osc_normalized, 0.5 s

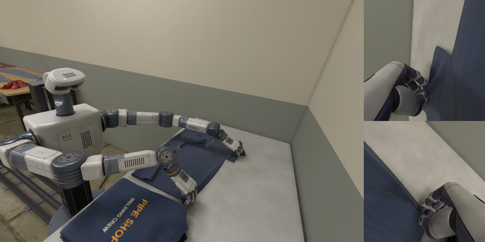R 685 163 15, 1 1 -100, 97 24 1, 0, tips 17 48 119, 21 62 125, 4 60 124, -13 56 122, -28 58 110. L 741 649 17, 25 63 -73, -96 27 -9, 0, tips 16 -54 117, 22 -63 126, 4 -53 122, -13 -56 122, -28 -58 109. Base. Camera 927 -287 615, -50 75 -42, 81 59 8

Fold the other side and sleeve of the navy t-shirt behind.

[0.000, 0.003, -0.002, 0.000, 0.000, 0.000, 1.00, 0.002, 0.016, -0.012, -0.002, -0.015, -0.008, 0.000, -0.015, -0.002, 0.000, -0.016, 0.000, -0.001, -0.014, 0.000, 0.000, 0.000, 0.000, 0.000, 0.000, 0.000, 1.00, -0.001, -0.008, -0.003, 0.001, 0.014, -0.007, 0.004, 0.018, -0.002, 0.000, 0.016, 0.001, -0.001, 0.015, 0.000, 0.000, 0.000, 0.000]
